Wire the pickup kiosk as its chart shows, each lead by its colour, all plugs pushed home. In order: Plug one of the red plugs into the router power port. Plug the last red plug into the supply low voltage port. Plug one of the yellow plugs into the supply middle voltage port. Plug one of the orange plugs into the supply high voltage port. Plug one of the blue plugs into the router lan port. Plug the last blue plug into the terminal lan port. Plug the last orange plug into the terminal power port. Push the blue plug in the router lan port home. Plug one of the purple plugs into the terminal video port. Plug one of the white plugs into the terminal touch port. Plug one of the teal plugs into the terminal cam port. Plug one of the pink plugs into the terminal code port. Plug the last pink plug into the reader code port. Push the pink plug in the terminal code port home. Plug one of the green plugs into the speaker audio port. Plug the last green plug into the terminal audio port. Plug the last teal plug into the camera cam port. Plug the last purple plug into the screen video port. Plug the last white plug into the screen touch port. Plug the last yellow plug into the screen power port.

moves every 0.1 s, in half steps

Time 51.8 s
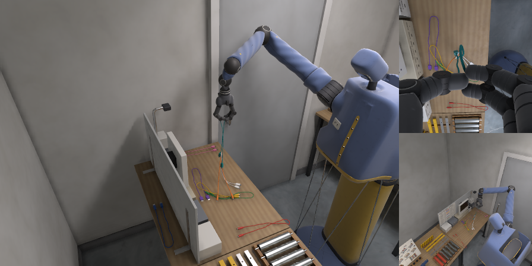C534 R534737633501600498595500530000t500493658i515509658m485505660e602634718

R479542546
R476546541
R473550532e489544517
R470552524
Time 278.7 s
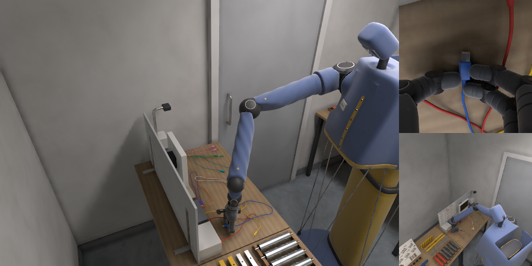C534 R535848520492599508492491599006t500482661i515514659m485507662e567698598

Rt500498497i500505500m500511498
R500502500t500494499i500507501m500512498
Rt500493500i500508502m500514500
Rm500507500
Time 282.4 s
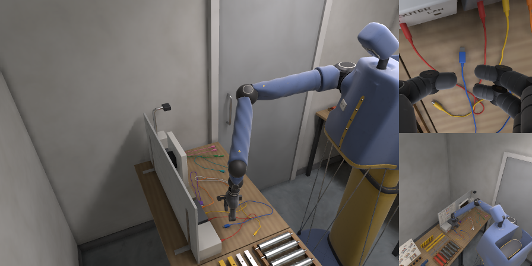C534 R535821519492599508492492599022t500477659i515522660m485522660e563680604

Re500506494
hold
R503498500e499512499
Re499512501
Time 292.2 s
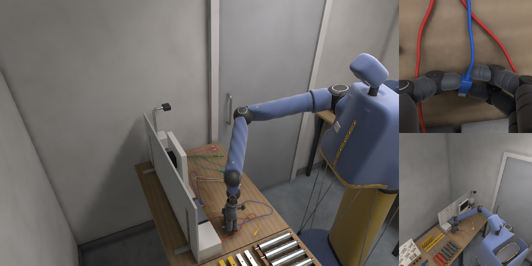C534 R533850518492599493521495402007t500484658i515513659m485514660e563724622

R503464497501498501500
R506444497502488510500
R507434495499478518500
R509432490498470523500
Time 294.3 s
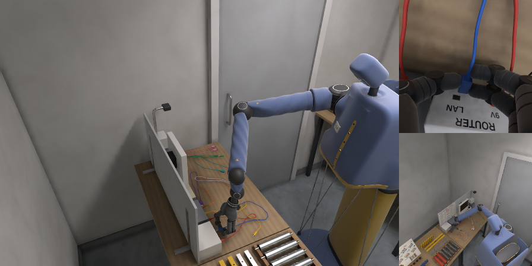C534 R523842508468593482555502417007t500484658i515513659m485514660e562717623

R490498499499502499500
R491498498
R491498498
R491498498501500499500
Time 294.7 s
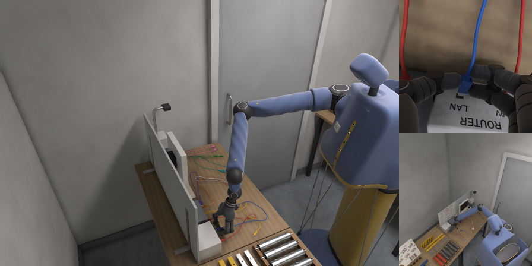C534 R520842508469593481555501416007t500484658i515513659m485514660e562717623

R491500498
R491500495500500500500
R493500493
R493496493
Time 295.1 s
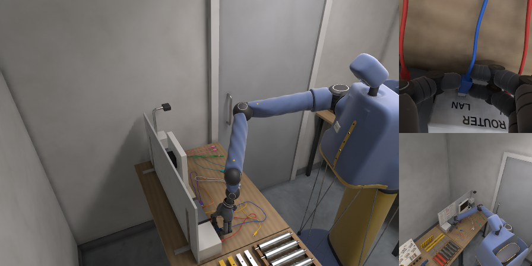C534 R518843507470594481555501416007t500484658i515513659m485514660e562717622

R491496495
R491494495t500512493i500490495m500489494
R490494493t500514492i500489494m500487493
R487494493t500516491i500488494m500486493
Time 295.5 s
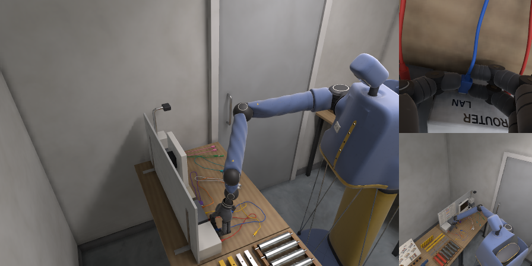C534 R516843506470594481555501416007t500484658i515512659m485514660e562717621

R487494493t500516490i500487493m500485492
R486494492
R481494491
R481494491
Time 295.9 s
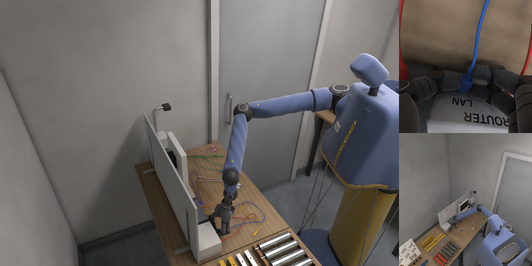C534 R515843506470594481555500416007t500484658i515513659m485514660e562718620

hold
R501496499
hold
hold
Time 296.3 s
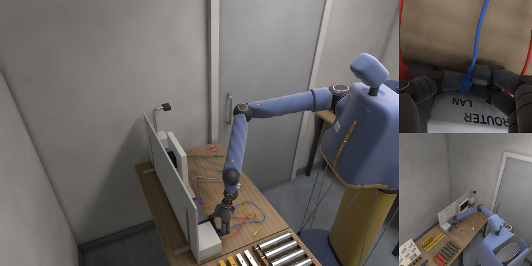C534 R515843506470593481555501416007t500484658i515512659m485514660e562718620

hold
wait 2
R503496500
hold
hold
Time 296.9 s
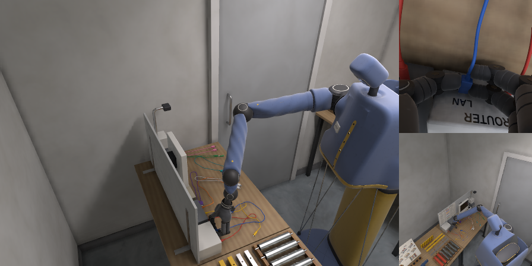C534 R515843506470593481555501416007t500484658i515512659m485514660e562718621

hold
Rt500515491i500488494m500486493
R503494500t500508495i500495497m500493496
Rt500498500i500504500m500502499
Rt500493501i500509501m500507500
Rt500492501i500509501m500507500
R501496499m500506500
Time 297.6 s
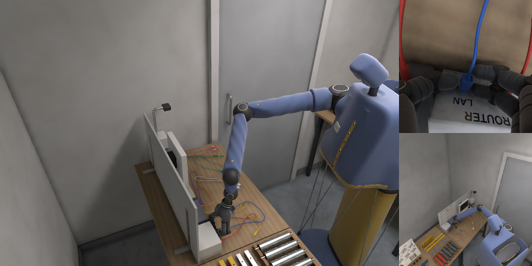C534 R515842506470593481555501416019t500478659i515520660m485520660e562718621

Rt500498500i500502500m500502500
hold
Rt500501500m500499500
hold
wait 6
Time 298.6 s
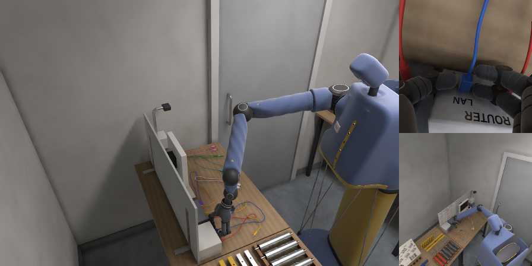C534 R515842506470593481555501416022t500477659i515522660m485522660e562718621

R509482502t500499500i500501500m500501500
R522466509
R548460528
R574464546500498497500
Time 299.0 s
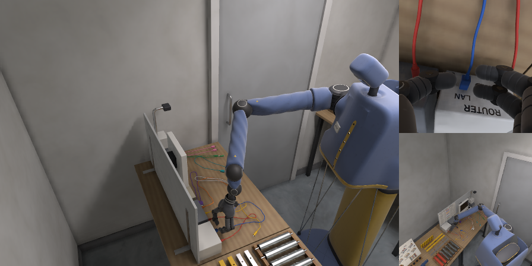C534 R522836510470593481555501416024t500476659i515523660m485522660e561715626

R582472556504490493500e498474564
R575480561507480487500e501472552
R562488565511474483500
R550490573512472481500
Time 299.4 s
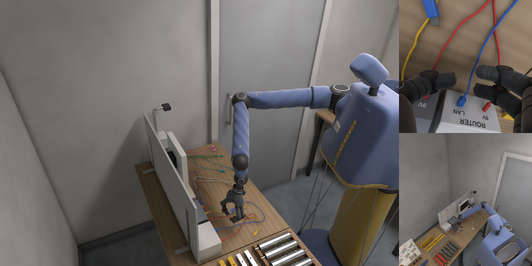C534 R537833524481596482567499425024t500476659i515523660m485523660e562709639

R536492579512470481500
R526496584512470481500
R522498583512474484500e506476544
R520498576512478487500
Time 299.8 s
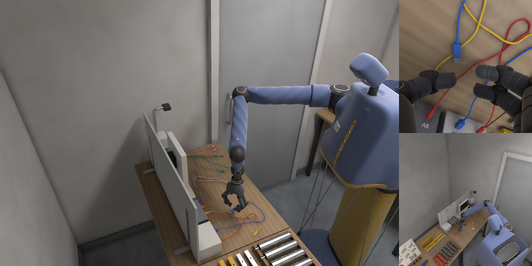C534 R542832540493599486579497438024t500476659i515523660m485523660e563704651

R516496556508486491500
R511500535505492494500
R505498518
hold
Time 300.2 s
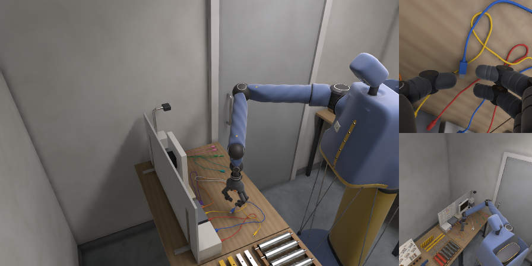C534 R544832549498599489583495444024t500476659i515523660m485523660e564702655

hold
hold
hold
R500508497
R501522496499498499500
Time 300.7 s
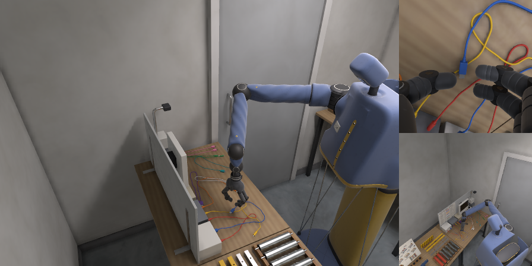C534 R544833549499599490583495444024t500476659i515523660m485523660e564702655

R500542494495498493500
R500554494494498492500
R498558496493496493500
R501552496494496495500e503538500
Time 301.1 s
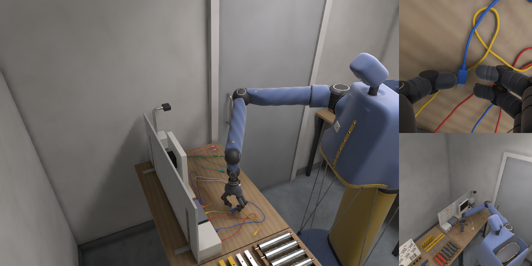C534 R544844548504599486584489446024t500476659i515523660m485523660e564711655

R501536496
R503522497
hold
hold
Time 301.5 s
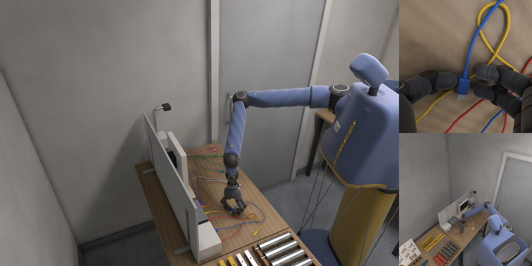C534 R544849548505599485584487447024t500476658i515523660m485523660e564714654

R503496503t500504501i500496500m500496500
R504492504t500505501i500495500m500495500
Ri500495500m500495500
Rt500503500i500495500m500495500
